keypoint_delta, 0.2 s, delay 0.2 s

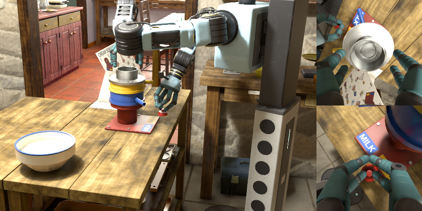R 25 547 1568, -40 84 -37, -67 0 74, 0, tips 18 -7 131, 19 6 130, -19 13 131, -19 -13 131. L -121 363 1575, 0 100 0, -93 0 -38, 91, tips 19 53 131, 19 -54 131, -19 -53 131, -19 53 131. Base. Camera 631, 1 33 94, 100 -2 0

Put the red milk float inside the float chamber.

R479376475497501501493501510t500502499i500497498m500495498r500505498 L484484439491494507488504487t500500500i500500500m500500500r500501500 B500500500
